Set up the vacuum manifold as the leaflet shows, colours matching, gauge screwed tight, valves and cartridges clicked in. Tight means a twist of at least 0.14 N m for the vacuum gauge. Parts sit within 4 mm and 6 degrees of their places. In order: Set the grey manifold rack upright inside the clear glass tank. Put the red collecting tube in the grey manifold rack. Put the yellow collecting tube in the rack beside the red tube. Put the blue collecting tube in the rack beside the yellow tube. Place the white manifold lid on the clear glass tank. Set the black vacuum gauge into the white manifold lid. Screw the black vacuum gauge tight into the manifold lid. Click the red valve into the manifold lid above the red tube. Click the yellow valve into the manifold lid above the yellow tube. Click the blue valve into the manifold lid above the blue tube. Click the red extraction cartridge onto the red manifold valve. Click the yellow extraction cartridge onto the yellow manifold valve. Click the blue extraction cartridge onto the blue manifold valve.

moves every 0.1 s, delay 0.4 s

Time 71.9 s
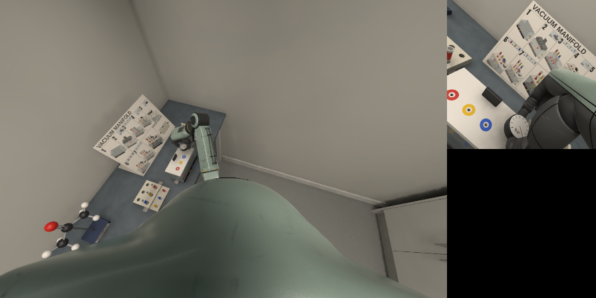C559 R437683367497600501402497519022t520526648i520581650m508554575r486551568e487655287

R500504500
hold
R500502500
hold
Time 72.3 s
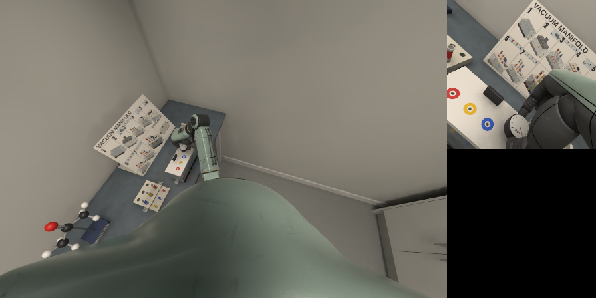C559 R437685367497600501402497519022t520526648i520581650m508554575r486551568e488655286

hold
R500501500500514500500
R500501500500528500500
R500501499501534500500
R500501499501536500500
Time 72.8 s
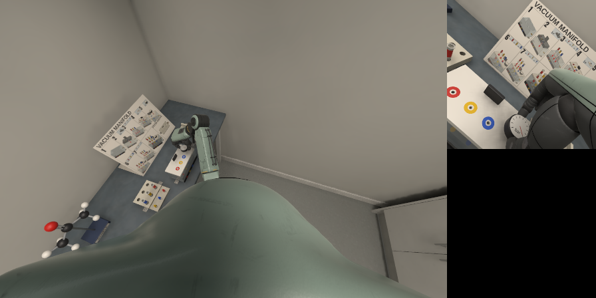C559 R437685367497600501402497519022t519526648i520581650m508554575r486551568e488655286

R500501500500536500500
R500501500500535500500
R500501500501535500500
R500501500501534499500
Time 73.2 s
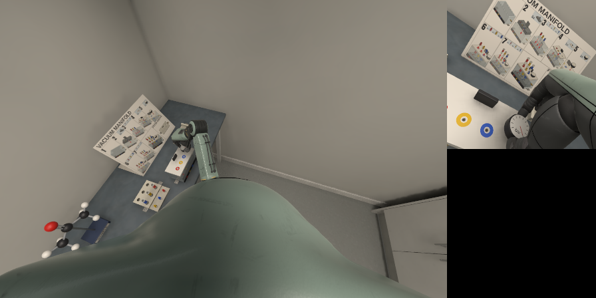C559 R437685367498600502417497556022t519527648i520582650m508554575r486551568e488659274

R500501500500534499500
R500501500500534500500
R500501500500535500500
R500501500500536499500
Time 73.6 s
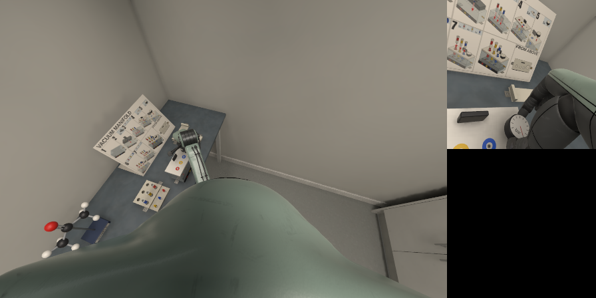C559 R437685367499600502457497590022t519527648i520582650m508554575r486551568e487661267

R500501500500537499500
R500501500500539499500
R500501500500541499500
R500501500500541499500
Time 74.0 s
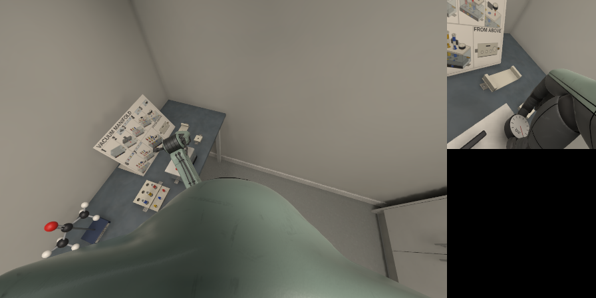C559 R437685367500600502507498600022t519527648i520582650m508554575r486551568e482660268

R500501499499539499500
R500501499499532500500
R500500500499518500500
R500500500499506499500
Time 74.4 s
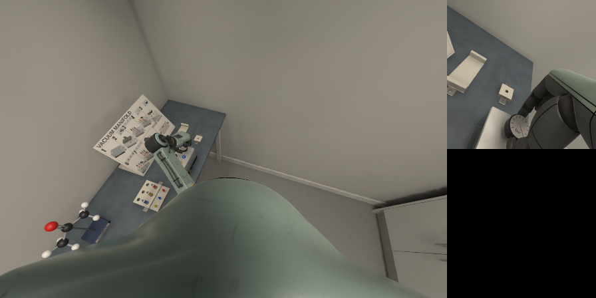C559 R438686367502600502562497579022t519527648i520582650m508554575r486551568e471655277

hold
R500501500500500500500
hold
Rt501510498i501490498
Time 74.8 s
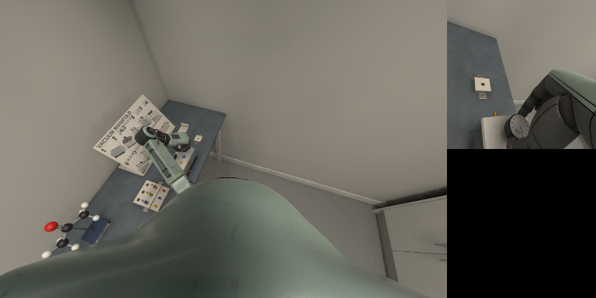C559 R438685367502600500586498551022t519527648i520582650m508554575r486551568e465651283

R500501500500499500500t500503500i500497500
R500501500500498500500t500499500i500501500
hold
R500501500500496500500t500499500i500501500
R500500500500483500500t500499500
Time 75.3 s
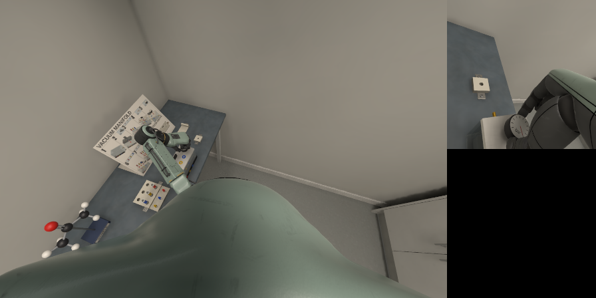C559 R438686367503600501586497551023t519526648i520582650m508554575r486551568e465651283

R499500500500469500500t500497500i500503500
R500500500500462500500t500495500i500507500m500499505r500499504
R501499500500459501500t501497500i500507499m500499507r500499506
R500499500500459501500i500504500m500500507r500499506
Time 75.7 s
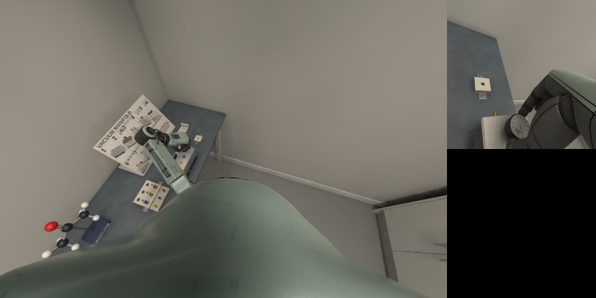C559 R438686367503600501582497557025t519525648i520584650m508554575r486551568e468653281

R500500500501462501500i500501500m500500507r500499506
R500500501501464501500t500501500m500500506r500499506
R500500501501465501500m500499505r500499504
R500499500500465501500r500499502
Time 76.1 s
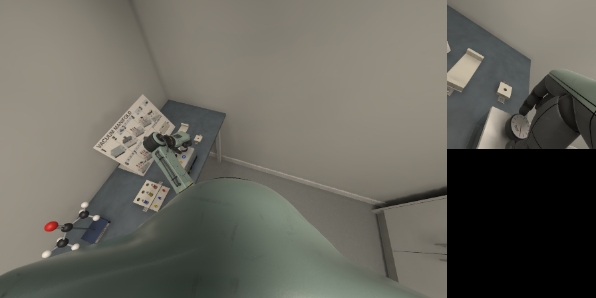C559 R437686367502600501538498592032t519521648i520591650m508553581r486550572e478659271

R500500500500466501500
R499499501500467501500
R500500500500467501500
R500500500500466501500
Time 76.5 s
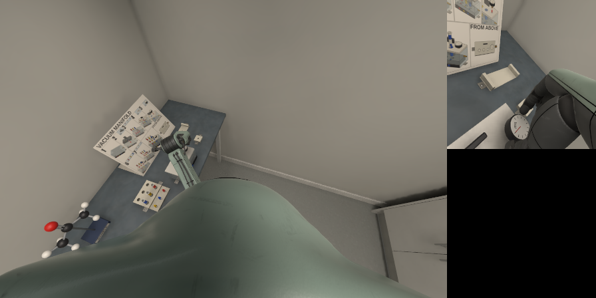C559 R437686367501600502484498599031t520522648i520591650m508552589r487549579e486661267

R500500501499466501500
R500500501499465500500
R500500501499463500500
R500500500499462501500
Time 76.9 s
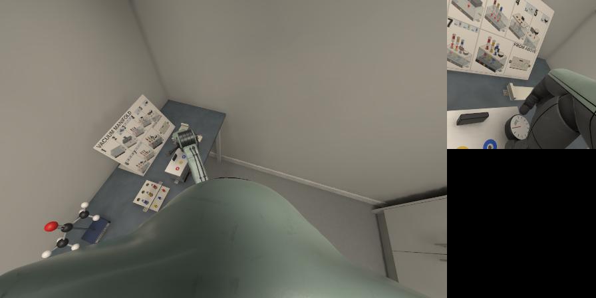C559 R437686367500600503438498578031t520522648i520591650m508552589r487548579e488660271

R500499500499459501500
R500499500499457500500
R500499501499456500500
R499500500499459500500
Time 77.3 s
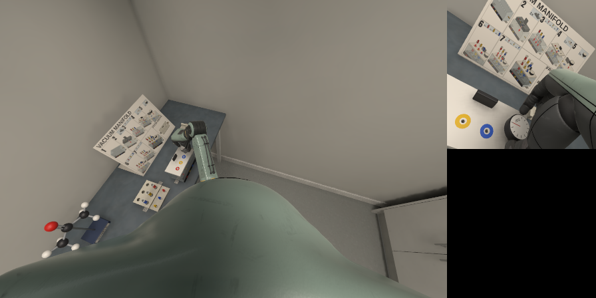C559 R437686367499600502409498541031t520522648i520591650m508552589r487548579e488657280

R499499500499465500500
R500499499499480500500
hold
hold
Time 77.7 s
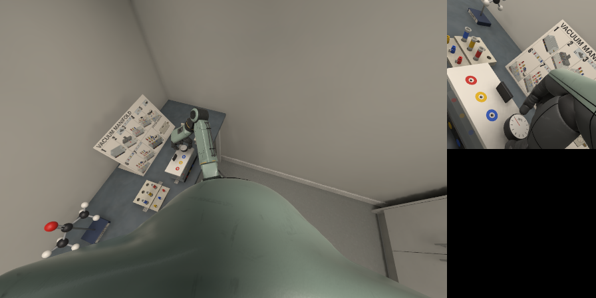C559 R437686367497600500404497471031t520522648i520591650m508552589r487548579e484647301

R500499500500500499500
hold
hold
R501500500500503500500t500501500i500498500
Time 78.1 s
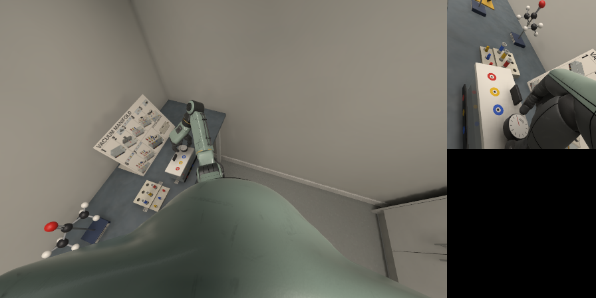C559 R437686367497600499415497448031t520522648i520591650m508552589r487548579e482643305

R502500499500505500500t500504500i500495500
hold
Rt500504500i500495500
R500501500500502500500t500499500i500495500
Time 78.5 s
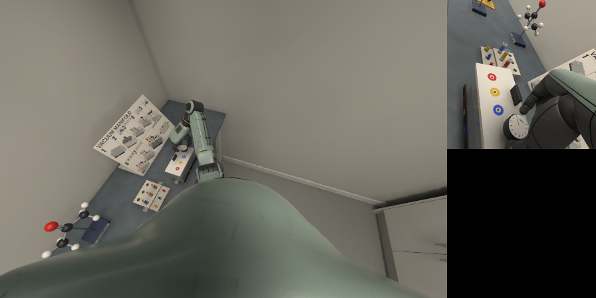C559 R437686367498600498414497448031t520522648i520591650m508552589r487548579e482643305

R500501500500506500500t500498500i500495500
R500500500500518500500i500495500
R501500500500531500500t500503500i500497500
R501500500500539500500t501510499i501492498m500500498r500501498
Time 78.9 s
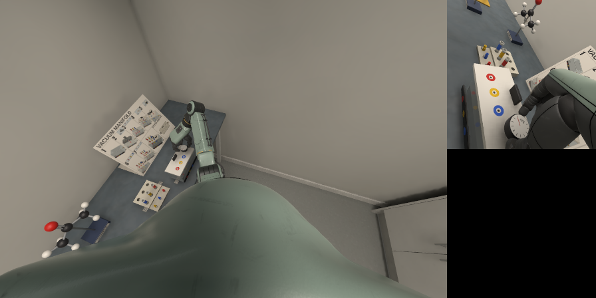C559 R437686367498600499412497452025t519525648i520585650m508552589r487548579e482644304

R500500500500543500500t501515498i502488497m500500496r500500496
R500500500501543500500t502515497i502486496
R500500500501540500500t502516497i502485496m500500496r500500497
R499500500501539500500m500500496r500500497
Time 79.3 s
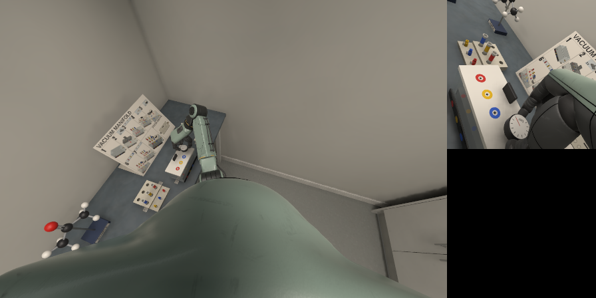C559 R437686367498600499401498484024t519524649i520582650m508552589r487548579e486651294

R500500500501538500500i502485496m500500496r500500497
R500500500501535500500m500500496r500501497
R500500500500534500500m500500496r500501497
R500500500500534500500
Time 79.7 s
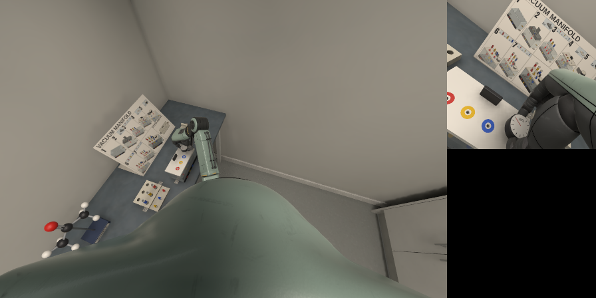C559 R437686367498600500411498545021t519526648i520581650m508552584r487549575e488658277

R499500500501533499500m500501497r500501497
R499500500501533499500
R500500500500534499500
R500500500500535499500m500501499r500502499
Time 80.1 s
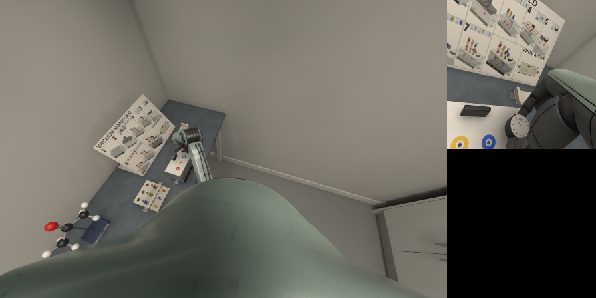C559 R437686367498600501447498585021t519526648i520581650m508552579r486549571e488661268

R500500500500536499500
R500500500500536499500
R499500500500538499500
R499500500500540499500
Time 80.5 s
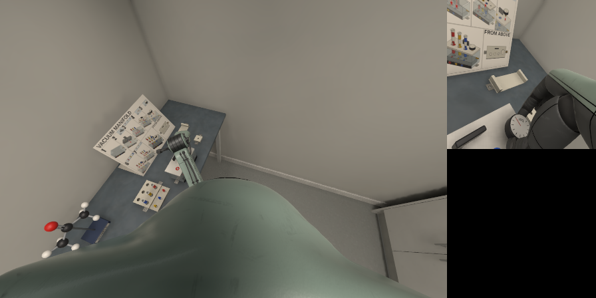C559 R438686367499600502496498600022t519526648i520581650m508553576r486550568e484660267

R499500500499541499500
R500500500499539499500
R500500500499533499500
R500499499499518499500
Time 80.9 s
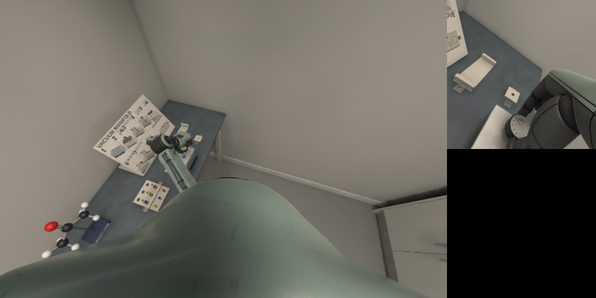C559 R438686367500600502550498587022t519526648i520581650m508554576r486552567e474657274

hold
hold
hold
hold
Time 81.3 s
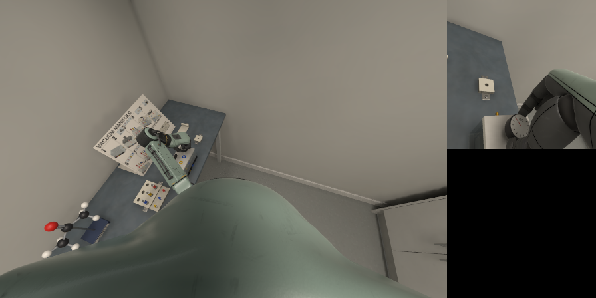C559 R438686367501600502587498550022t519526648i520581650m508554576r486552567e466651283

R499500500t503514497i502487497
R499500500500498500500t501506499i501494499
Rt500499500i499500500
R500500500500497500500i500501500
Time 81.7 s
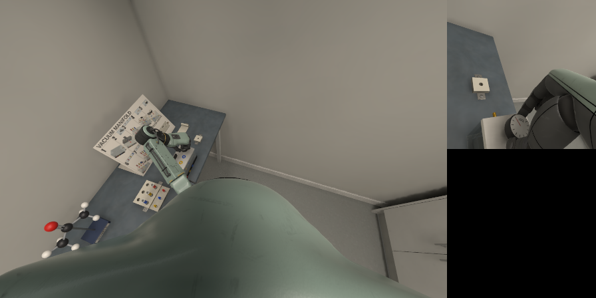C559 R438686367502600501587498549022t519526649i520581650m508554576r486552567e465651283

R500500500500484500500t500499500
R500500501500470500500t500499500
R501500500500463500500t500498500i500501500
R501499499500460500500t500494500i500506500m500499502r500499502
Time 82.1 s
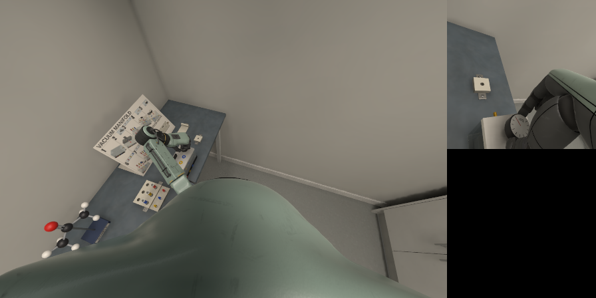C559 R438686367502600501586498551024t519525649i520583650m508554576r486552567e466652283

R500500500501460501500t500496500i500507500m500499507r500498506
R500500501501462501500t500499500r500499506
R500500501500464500500m500500507r500499507
R500500500500465501500m499500507r500499506
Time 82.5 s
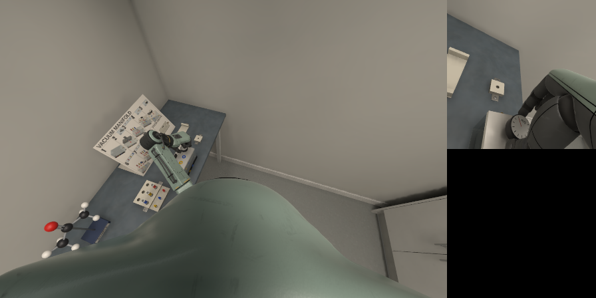C559 R438686367502600501555498583027t519523649i520584650m508554576r486552568e475657274

R500500500501465501500t500501500r500498505
R500500500501466501500m500500504
R500500500500467501500
R500500500499466501500
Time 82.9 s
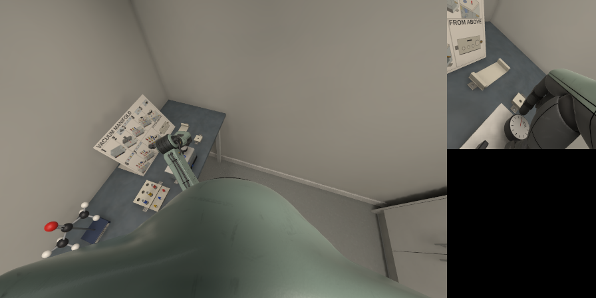C559 R437686367501600502501498600032t519521649i520590650m508553584r487550576e484660268

R500500500500466501500
R500500500500466501500
R500500500499465500500
R500500500499463500500
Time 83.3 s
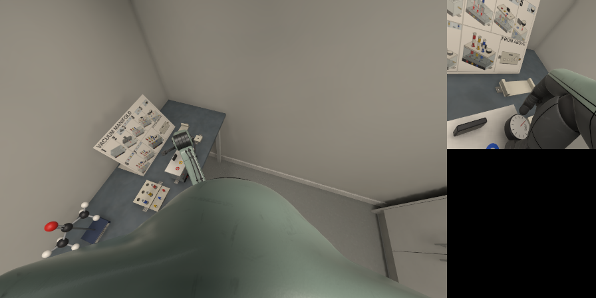C559 R437686367499600502451498587031t519521649i520591650m508553589r487548579e487661269

R500500500499462500500
R500500500499460500500
R500500500499457500500
R501500500499455500500
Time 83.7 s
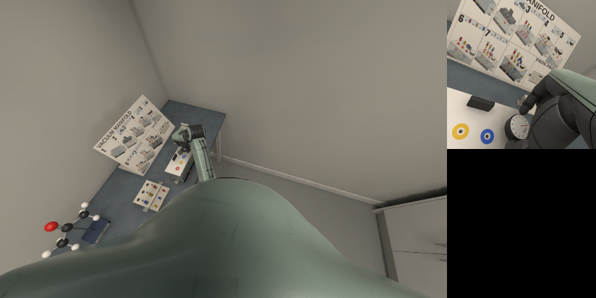C559 R437686367498600502414498551031t519521649i520591650m508553590r487548579e488658279

R501499500499458500500
R500499499499463500500
R500499499499477500500
hold
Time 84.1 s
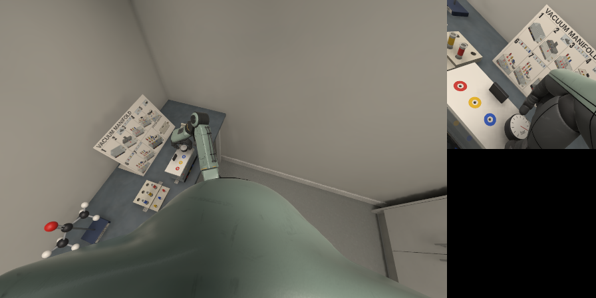C559 R437686367498600500401498490031t519521649i520591650m508553590r487548579e485650296

R501499499499499499500
hold
R500500500500500500500t500501500i499499500
R500501500500502500500t500505500i499495500
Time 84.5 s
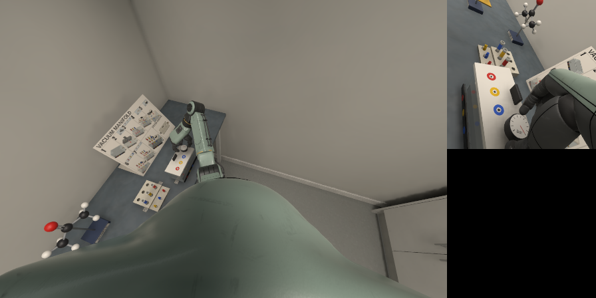C559 R437686367497600499415497448031t519521649i520591650m508553590r487548579e482643305

R500500500500504500500i500495500
Rt500504500i501494500
Rt500499500i501494500
R500500499500502500500i500494500
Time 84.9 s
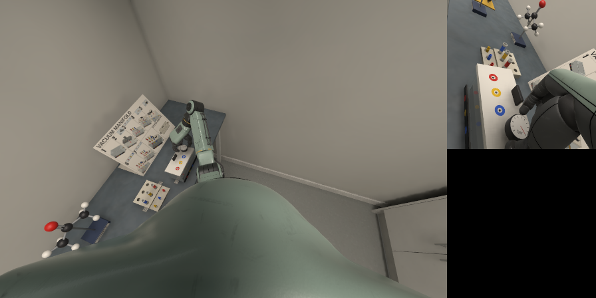C559 R437686366498600498415497448031t519522649i519590650m508553590r487548579e482643305

R500500500500505500500t500501500i500499500
R500500500500517500500t501507499i501494498m500500499r500500499
R501500500500530500500t501513498i501489497m500499496r500500496
R501500500501538500500t502516497i502485496
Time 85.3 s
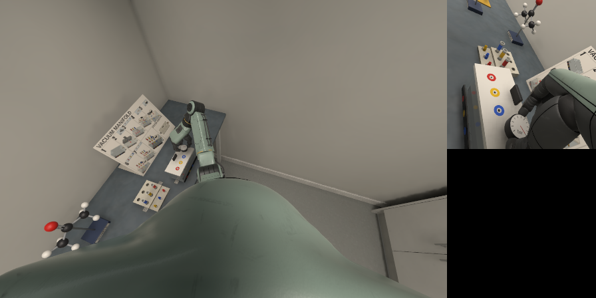C559 R437686367498600498413497451025t519525649i520583650m508553590r487548579e482644304

R500500500501543500500m500500496r500500496
R499500500500543500500t502515497m500500496r500500497
R499500500500541500500m500500496r500500497
R500500500501539500500m500500496r500501497
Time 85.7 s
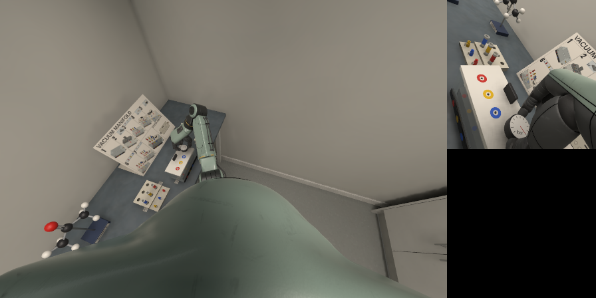C559 R437686366498600499402498482022t519526648i520582650m508552587r487548577e486651294

R500500500501537500500
R500500500501536500500m500500496r500501497
R500500500501535500500
R500500500500534499500m500501497r500501497
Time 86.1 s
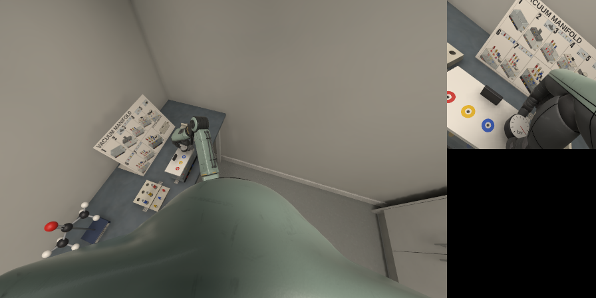C559 R437686367498600500410498544021t519526648i520582650m508552582r487548573e488658278

R499500500500533499500
R499500500501534499500
R500500500501534499500m500501499r500501499
R500500500500535499500
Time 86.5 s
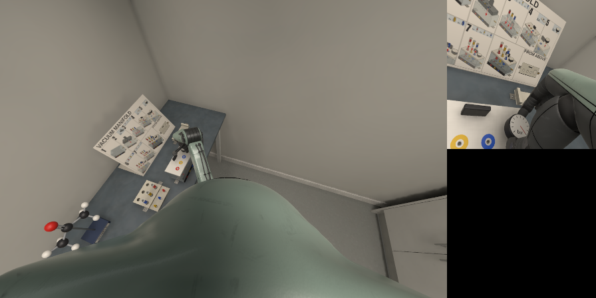C559 R437686367498600501446498584022t519526648i520582650m508552578r487550569e488661268

R500500500500535499500
R499500500500536499500
R499500500500538499500
R500500500499540499500
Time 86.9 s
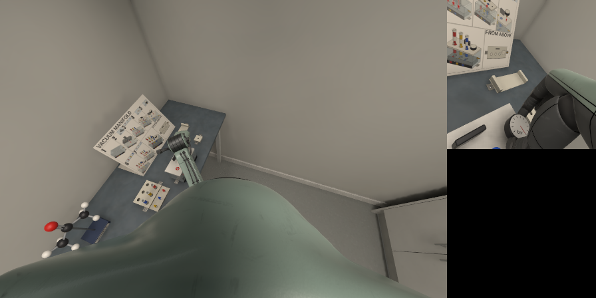C559 R438686367499600502494498600022t519527648i520582650m508554576r486551567e484661267

R500500500499541499500
R500500500499539499500
R499500500500534499500
R499499500499520499500
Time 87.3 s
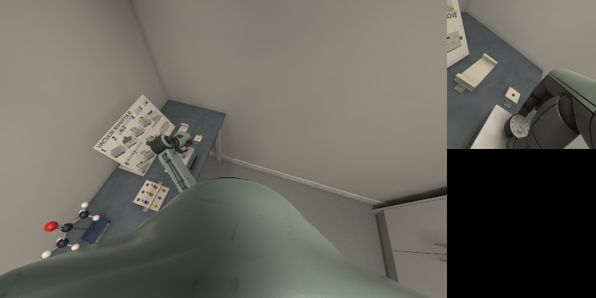C559 R438686367501600502548498588022t519526648i520582650m508554576r486551567e475657274

hold
hold
R500500499500500500500
R500500499500499500500t501507499i501493499
